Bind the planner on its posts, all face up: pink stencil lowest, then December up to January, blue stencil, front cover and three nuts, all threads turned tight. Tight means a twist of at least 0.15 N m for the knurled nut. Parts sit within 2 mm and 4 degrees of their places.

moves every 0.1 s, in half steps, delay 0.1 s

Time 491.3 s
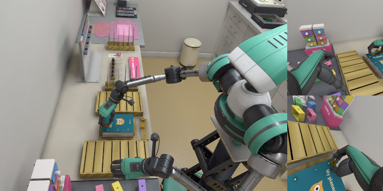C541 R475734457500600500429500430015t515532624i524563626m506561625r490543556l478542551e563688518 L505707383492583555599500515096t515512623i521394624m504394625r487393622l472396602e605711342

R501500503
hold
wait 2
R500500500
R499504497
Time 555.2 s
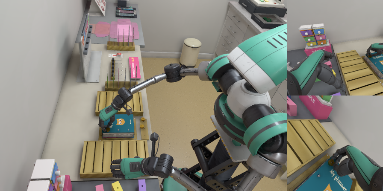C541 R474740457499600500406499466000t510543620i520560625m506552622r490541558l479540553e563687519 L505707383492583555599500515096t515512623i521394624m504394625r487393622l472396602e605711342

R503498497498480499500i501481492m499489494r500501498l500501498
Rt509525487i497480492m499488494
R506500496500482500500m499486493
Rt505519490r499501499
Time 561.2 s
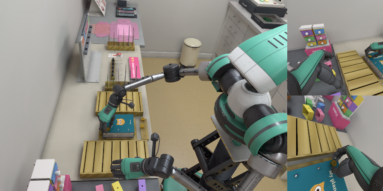C541 R476740454501600501450501413026t512529624i525571625m507568625r490540559l479540554e559684515 L505707383491583555599500515096t515512623i521394624m504394625r487393622l472396602e605711342

R496500500500422500500t502495500i499498500m499501500r500501504l501498503
R498502499499440502500t501499501m499499500r500500504l500500502
R500500500499470502500r500499503l500500502
Ri500499500r499500502
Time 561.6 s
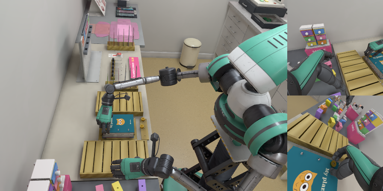C541 R475740454500600500490500400029t514525624i524569625m506569625r491540564l479539557e553681503 L505707383492583555599500515096t515512623i521394624m504394625r487393622l472396602e605711342

Rr499500502l500500502
hold
R500500500500506500500t500506500i500495500m500496500r500500501l500501502
R500500500500512500500
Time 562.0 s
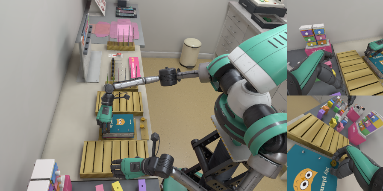C541 R475740454500600500489500401027t515526625i524567625m506568625r490540566l479539559e553682503 L505707383492583555599500515096t515512623i521394624m504394625r487393622l472396602e605711342

R501500503500520500500t500506500i500495500m500496500
R501498503500530500500t500505500i500495500m500496500
R502500501500542500500t500505500i500499500m500496501e518506548
R502500501500552500500t501507498i499496499m500497499l500500499
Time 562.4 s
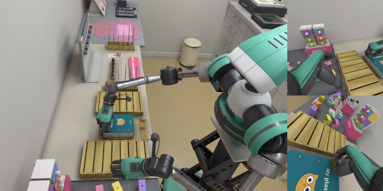C541 R475740455500600501467501406018t514531625i524564626m506564626r490540566l478539560e557683511 L505707383492583555599500515096t515512623i521394624m504394625r487393622l472396602e605711342

R502502501500558500500t503521492i498490496m500491495r500500497l501500498
R502502501500560500500t506532485i497483494m499485492l501500497
R503500499500560500500t507532485i497483493r500500497
R501500498500560500500t508523490i497487495m500489495r500500497l501500497
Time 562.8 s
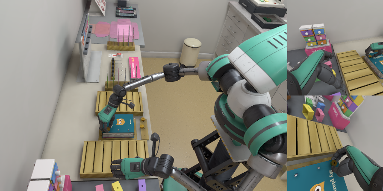C541 R476740455501600500430501429014t510535623i524562625m505564625r490540563l479539557e561684519 L505707383492583555599500515096t515512623i521394624m504394625r487393622l472396602e605711342

R500498500500560500500t509522491r500500497
R500498500500562500500t512524490i497488496m500486494r500500497l500500498
R500498500500562500500t512528488i497487495m499484493r500500497l500500498
R501498498500562500500t513531486i497485495m499482492l500500498
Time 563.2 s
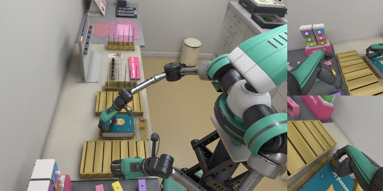C541 R476740454501600500406501466014t510535623i524562625m506565625r490540560l479540554e562685520 L505707383492583555599500515096t515512623i521394624m504394625r487393622l472396602e605711342

R500498500500548500500t513532484i497484494m499481491r500501497l500501498
R500498500500524500500l500501498
Rt514532484
hold
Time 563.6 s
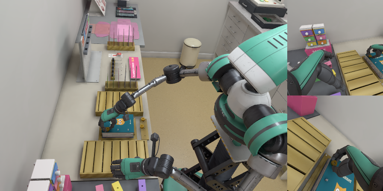C541 R476740454501600499401501487013t510535623i525562625m505564624r490541557l478541552e562687518 L505707383492583555599500515096t515512623i521394624m504394625r487393622l472396602e605711342

Ri496483493r500501499l500501499
hold
hold
R501498498t514532484i496482493m501483492r499502499
R503498497
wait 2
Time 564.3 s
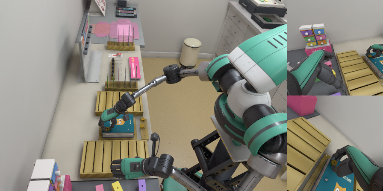C541 R476740454501600499401501487013t511535623i525562625m505564624r490543556l478542551e562687518 L505707383492583555599500515096t515512623i521394624m504394625r487393622l472396602e605711342

R501498498500504500500t515532484
R501498498500526500500
R501498496502550501500
R501498496502560501500t515532484i495481492
R501498496500558500500e485506460
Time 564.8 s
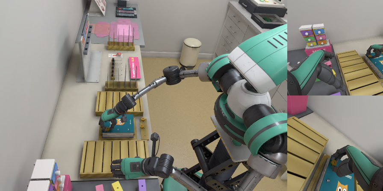C541 R476740454501600500401501511013t512535623i525562625m505564624r489543556l478542551e560689512 L505707383492583555599500515096t515512623i521394624m504394625r487393622l472396602e605711342

R501498498500536500500
R502500501500496500500t501525487i497484493m500480490
Rt493514493i499488496m500487495
hold
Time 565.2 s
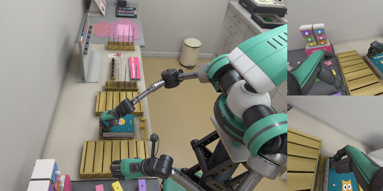C541 R474740454500600499403500525000t528553616i521556623m505557622r489543556l478542551e559688511 L504707383492583555599500515096t515512623i521394624m504394625r487393622l472396602e605711342

R511502498i499487495
Rt492515492i498485494m500487495
Ri498484494
R502498501500500500500
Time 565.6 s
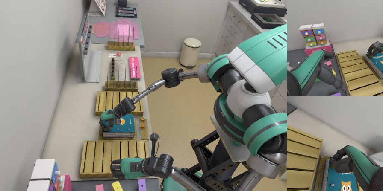C541 R475740454500600499403500525000t528554617i521558624m506558623r489543556l478542551e559688511 L504707383492583555599500515096t515512623i521394624m504394625r487393622l472396602e605711342

R503498499t492515491i499483493m498486493
Rt492516491i499483493
hold
R503498499500500500500
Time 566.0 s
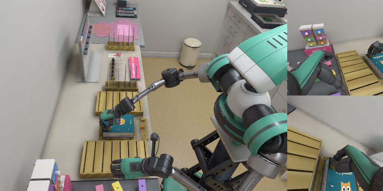C541 R474740454499600499403500525000t527554618i522557625m504554623r489543556l478542551e559688510 L505707383492583555599500515096t515512623i521394624m504394625r487393622l472396602e605711342

hold
Rt493516490
Rt493516489
Rt493515489i498483493
R508500497500498500500t494512491i498485495m501492496r500500501
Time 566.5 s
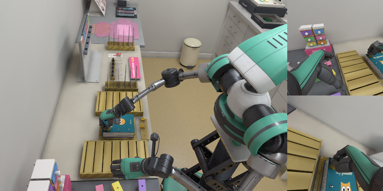C541 R474740454499600499403499525000t527554617i521558625m504552622r490543556l478542551e559688510 L505707383492583555599500515096t515512623i521394624m504394625r487393622l472396602e605711342

R513502494501492498500t494496499i500496499m502500499r500498504l500500502
R517504494501486496500t490476505i502509502m502512503r501497508l501497505
R515504495501484498500t489467506i503515502m502517503r500498505l501498507
R511504500501468498500t488465507m501514502
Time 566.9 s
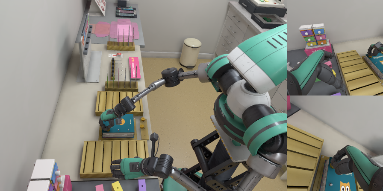C541 R475739453499600499401500517006t522544618i522565626m506564625r490540562l479539556e560688512 L505707383492583555599500515096t515512623i521394624m504394625r487393622l472396602e605711342

R507508505501434498500t490469505r500500502l500500503
R502508507499410497500t494481503i501502500m500502500r500499503l500500502
R498500506498408499500t499499501i501500499r500500502e504472534
R499498504498414499500t502506501i501497499m500497500r500500502
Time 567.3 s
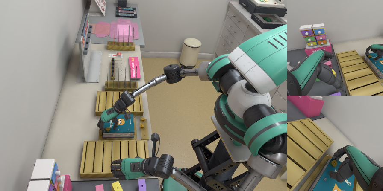C541 R476740454501600500408501460042t513515623i523572627m506571625r490540565l478539559e562685520 L505707383492583555599500515096t515512623i521394624m504394625r487393622l472396602e605711342

R499498504498418499500e487476499
R497496501497418501500t502505501
R496496500499416502500t501504500
R495500502500412500500t500504500i500499499
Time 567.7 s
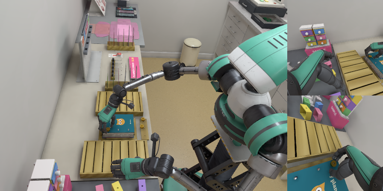C541 R475740454501600500442501419032t515522624i524570626m506569626r490540566l478539559e560682518 L505707383491583555599500515096t515512623i521394624m504394625r487393622l472396602e605711342

R497500501498422499500t500505499i500496499m500497499
R501500498498456499500t500501501i500499500m500500499
hold
Rm500502500
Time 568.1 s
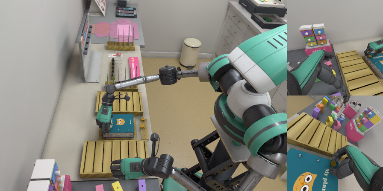C541 R475740454502600500482500402027t515525624i524567625m506568625r490540566l478539559e554681505 L505707383492583555599500515096t515512623i521394624m504394625r487393622l472396602e605711342

Ri500501500
hold
hold
R499500502
R499500504
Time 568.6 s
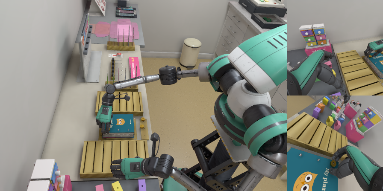C541 R475740454502600500482501402029t515525625i524569626m506569625r490540566l478539559e553681505 L505707383492583555599500515096t515512623i521394624m504394625r487393622l472396602e605711342

hold
hold
Rt500504500i500497500m500499501
R502502501497502503500t500507500i500494500m500496501
R502502501492506503500t500507499
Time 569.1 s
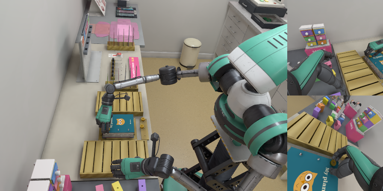C541 R475740455501600500482500402027t515526625i524567626m506569625r490540566l478539559e554681506 L505707383492583555599500515096t515512623i521394624m504394625r487393622l472396602e605711342

R503502503493512502500t500507500m500494500
R502502501496516499500t500506499i500499499m500494499
R502502501498524499500t500500499m500494499
R503504499500534500500t502511497i499492498m500495498
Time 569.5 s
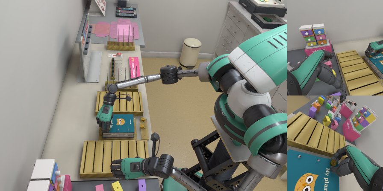C541 R475740455500600496472496404018t514531625i524565626m506563626r490540566l478539559e556683511 L505707383491583555599500515096t515512623i521394624m504394625r487393622l472396602e605711342

R504504500500538500500t504525491i498485496m499489495r500500497l501500497
R504502501500538500500t506537483i497480493m499484491e516496536
R502502501500538500500t508536482m499483491r500500497
R503502499500538500500t509535483i495480493r500500497l501500498
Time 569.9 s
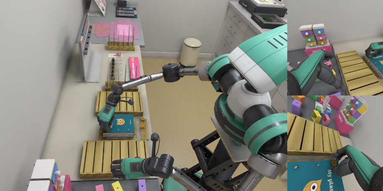C541 R475741455499600497446497416012t511535624i526563625m505561625r490540563l479539557e560682518 L505707383491583555599500515096t515512623i521394624m504394625r487393622l472396602e605711342

R503502499500538500500t510531486i495482493m500485493l501500498
R501502498500538500500t512533484i495479492m500484492r500500497l500500498
R503502499500538500500r500500497l500500498
R503502497500538500500m500486493l500500498
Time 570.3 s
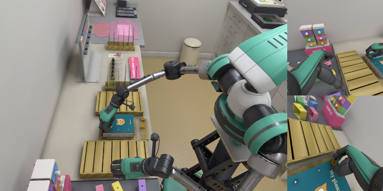C541 R475741455498600497425496434009t509536623i527563626m504558623r490540560l479539555e562682522 L505707383492583555599500515096t515512623i521394624m504394625r487393622l472396602e605711342

R503500497500538500500t514532484i493478491m501488495r500501498l500501498
R503500497500538500500
R501500496502540501500t517532484r500501498l500501498
R503500497502540501500
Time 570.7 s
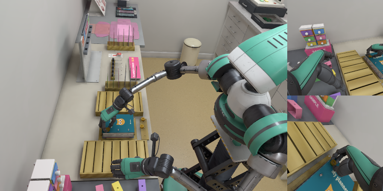C541 R475741455497600497409496458007t508538622i524563626m505556623r490541558l479540552e563683522 L505707383492583555599500515096t515512623i521394624m504394625r487393622l472396602e605711342

R503498499500484500500t517531484i496476490m501493496r500501499l500501499
hold
Rt517530484i497476490r499502499
Ri497473489m499496498
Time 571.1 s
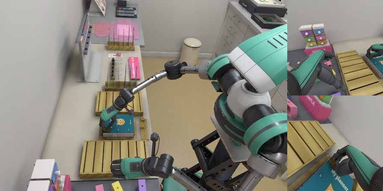C541 R475741456496600497410495456005t511539622i522565626m506552621r490541556l478541551e563683523 L505707383492583555599500515096t515512623i521394624m504394625r487393622l472396602e605711342

Rt514526486i498474489m499496497
hold
R507500488t511525487i495473488
Rt504525487i490480493m500497499
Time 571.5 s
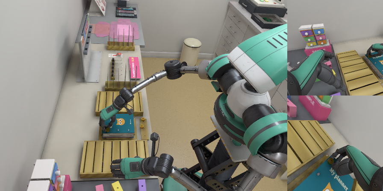C541 R474741457496600497410495457000t516548619i532563626m505549619r490543556l478541551e563683523 L504707383492583555599500515096t515512623i521394624m504394625r487393622l472396602e605711342

Rt503519490i489480493m500494499
R504494500500500500500
Rt503511494i495480492m500493497
Rt503512493i496480492m500493497
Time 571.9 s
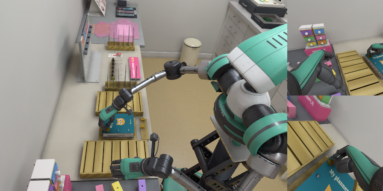C541 R473740456496600497410495457000t516557616i524560625m505549620r490543556l478541551e563683522 L504707383492583555599500515096t515512623i521394624m504394625r487393622l472396602e605711342

Ri497480492
hold
R503498499500500500500t503514492m500493496
Rt503514492i496480492
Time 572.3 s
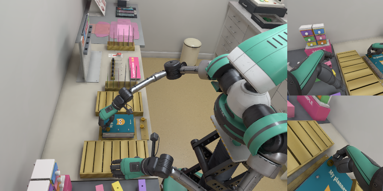C541 R473740457496600497410495457000t516557616i525558625m505548621r490543556l478541551e563683523 L504707383492583555599500515096t515512623i521394624m504394625r487393622l472396602e605711342

hold
Rm501496498
R507500498t502508494i495482493m501497500
R515500493501490498500t500496500i496490496m500504502r500499502l500500501
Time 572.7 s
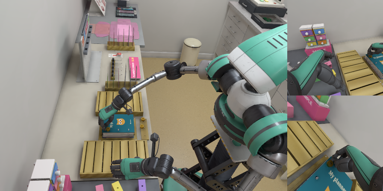C541 R472740457495600497409494458000t517562615i526556625m505544618r490543556l478541551e563683522 L504707383492583555599500515096t515512623i521394624m504394625r487393622l472396602e605711342

R521502489501482496500t497476507i497505500m501518506r500499504l501498506
R521502489503482493500t496464509i498513501m501522506r500498508l501498505
R514498492505476491500t497463510i500512501m500520506l500499503
R510502497505456491500t497462508i499510500m500521504r500500504l500500502
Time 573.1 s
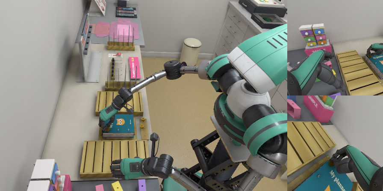C541 R475739455498600497414497449000t516547618i525566626m506559623r490541562l479540556e562682522 L505707383492583555599500515096t515512623i521394624m504394625r487393622l472396602e605711342

R505508504504436495500t499470507i499499500m500506502r500500502
R506508507501426496500t500467506i499498499m500503500r500500502
R500504506498426499500t500488502l500500502
R497496501498426499500t501506500i499499499m501499500
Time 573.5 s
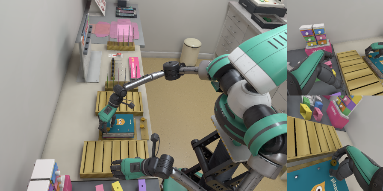C541 R476740455502600500447501415040t515514625i524569626m506569625r490540565l478540557e558682515 L505707383492583555599500515096t515512623i521394624m504394625r487393622l472396602e605711342

R498498499500432500500t500511499
R499498497499460502500t500509499l501500501
Rt500505500
R501500503500498500500
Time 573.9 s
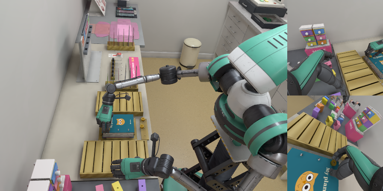C541 R475740455501600500482500402030t515523624i524568625m507569626r490540566l478540559e554681506 L505707383492583555599500515096t515512623i521394624m504394625r487393622l472396602e605711342

hold
hold
hold
hold
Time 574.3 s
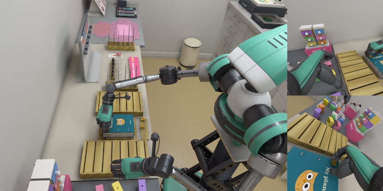C541 R475740455501600500483500402028t515525624i524568625m507569626r490540566l479540559e554681506 L505707383491583555599500515096t515512623i521394624m504394625r487393622l472396602e605711342

hold
R502498501
hold
hold
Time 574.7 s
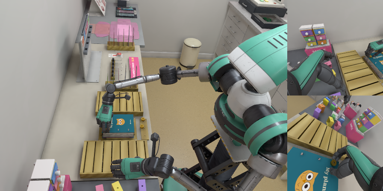C541 R475740455501600500483500402028t515525624i524568625m507569626r490540566l479540559e554681506 L505707383492583555599500515096t515512623i521394624m504394625r487393622l472396602e605711342

Ri500499500m500499500
R501502498497504501500t500505500i500495500m500494500
R501504498494508504500
R502504501494512504500t500505500i500495500m500494500
R502502501497516501500t500505500i500499500m500500499
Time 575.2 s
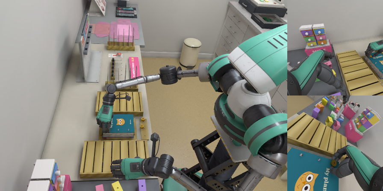C541 R475741455499600497479497402020t515529625i524565626m507565626r490540566l479540559e556682509 L505707383492583555599500515096t515512623i521394624m504394625r487393622l472396602e605711342

R502502501498524499500t500504500
R502504501500532500500t500501499i500498499m499497499
R503504499500536500500t502514495i499490497m499489497r500500499l500500499e516498536
R503504499500538500500t505527489i498484495m499483494r500500497l500500497
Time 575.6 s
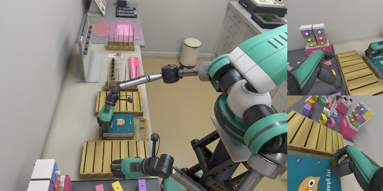C541 R476741455499600496460496409018t513531624i524564625m506565625r490540566l479540559e559683516 L505707383491583555599500515096t515512623i521394624m504394625r487393622l472396602e605711342

R502502501500532500500t507535484i497481493m499480491
R502502501500522500500r500500497
R502502501500514500500r500500497l501501498
R503502499500512500500t510533484l501501498
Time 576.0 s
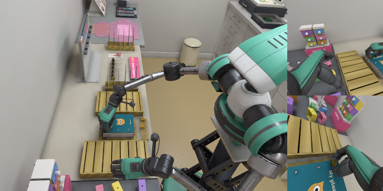C541 R476741455498600497442496419013t511534623i525561625m506563625r490540563l478540556e561682520 L505707383492583555599500515096t515512623i521394624m504394625r487393622l472396602e605711342

R503502499500514500500r500500497l501501498
R503502499500514500500t511533484l500500498
R503502499500520500500t512533484r500501497l500500498
R503502499500530500500
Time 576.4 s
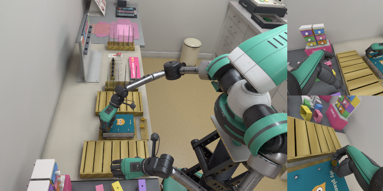C541 R476741454497600497434496425013t510534623i525561625m506563625r490540559l479541554e562682521 L505707383492583555599500515096t515512623i521394624m504394625r487393622l472396602e605711342

R503502499500536500500i495482493r500501498l500501498
R501502498500538500500
R501502498500540500500t512533484i495484493m499479489r500501498
R500502500500540500500
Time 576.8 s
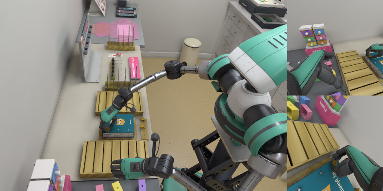C541 R476741454496600497417495445013t510534623i524559625m506564626r490541557l478541552e563683523 L505707383491583555599500515096t515512623i521394624m504394625r487393622l472396602e605711342

R497502501501532498500
R497502501503522499500t516533484r499501499
R499502502502518501500
R502500501500516500500t518534483i498486494
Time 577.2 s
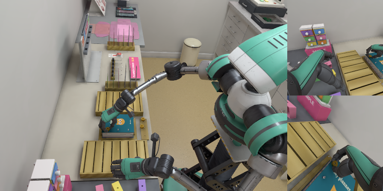C541 R476741454496600498407496462013t508534623i523559624m505565626r490542556l478542551e563684522 L505707383491583555599500515096t515512623i521394624m504394625r487393622l472396602e605711342

R500500500500498500500
Rt498524488i499487495m501479491
Rt494513493
Rt494514493
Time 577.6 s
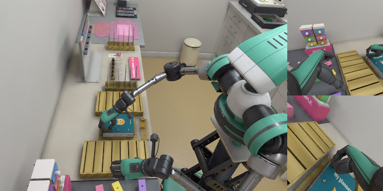C541 R475741453496600498407495463000t526552617i523556624m506559624r489543556l478542551e562684521 L504707382492583555599500515096t515512623i521394624m504394625r487393622l472396602e605711342

Rt494515492i497485494m498482491
hold
R502498501500500500500i497483493m500481491
Ri499482493m504483492
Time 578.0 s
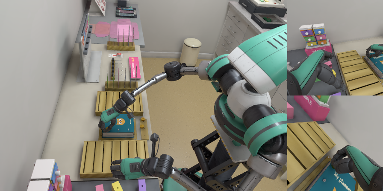C541 R475741453495600498407495463000t525553617i521558625m500558624r489543556l478542551e562684521 L505707383492583555599500515096t515512623i521394624m504394625r487393622l472396602e605711342

Rm504484492
Rt495515491m502483491
Ri497482492
Rt494516491
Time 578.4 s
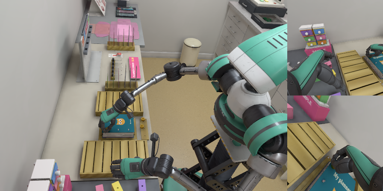C541 R475740453495600498407495463000t526553617i524558625m503557624r489543556l478542551e562684521 L505707383492583555599500515096t515512623i521394624m504394625r487393622l472396602e605711342

R507500505500498500500t496512493i497484493m502485492r500500501
R510502508501494498500t493497500i498495497m502494496r500499502l500500501
R512502513504490495500t490478505i500508501m502507500r500498505l501498506
R513500518505486491500t489469507i500513502m501513501r500498509l501498507
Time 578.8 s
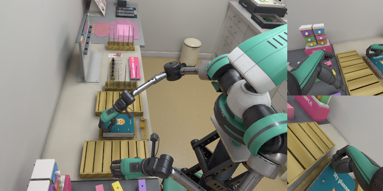C541 R475740453496600498409495460000t526553616i523559625m505558624r490542557l478542552e562684521 L504707383492583555599500515096t515512623i521394624m504394625r487393622l472396602e605711342

R512500519505472491500t487465507m501512500
R507502520505450493500t486467506i500507501m501508500l500499503
R499498508501432498500t494489501i500500499m501501499
R497498501500426500500t500502501i500497499m501498500
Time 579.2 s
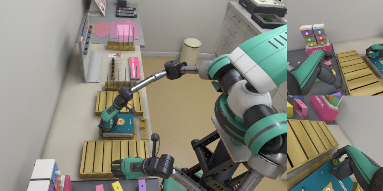C541 R477740456501600501423501436041t513517624i524572627m506574625r490540565l479539559e562682522 L505707383491583555599500515096t515512623i521394624m504394625r487393622l472396602e605711342

R498498499500424500500t503508500i500496498m500497500
R500498500500424500500i500496498m500496500
R500498500498438499500t502504500i500497499m500496500
R500498500498468499500i500498499m500496499
